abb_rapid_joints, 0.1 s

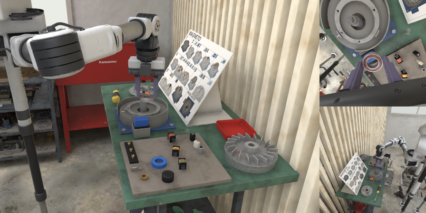R joints 62 100 -83 130 -78 89 -18, 602 25 132, 0 0 -100, 100 -7 0, 44. Torso joints 667. Base. Camera 636 -888 519, 1 90 -43, 100 0 2
MoveAbsJ [62.1,100.1,-82.6,129.8,-77.8,89.4,-17.6], vmax, fine, tool0;
g_MoveTo 43.7;
Set_torso [666.7];
Set_base [0.0,0.0,0.0];

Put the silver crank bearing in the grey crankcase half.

MoveAbsJ [54.6,102.3,-81.0,129.3,-75.0,89.1,-10.3], vmax, fine, tool0;
g_MoveTo 33.8;
Set_base [0.0,0.1,0.0];
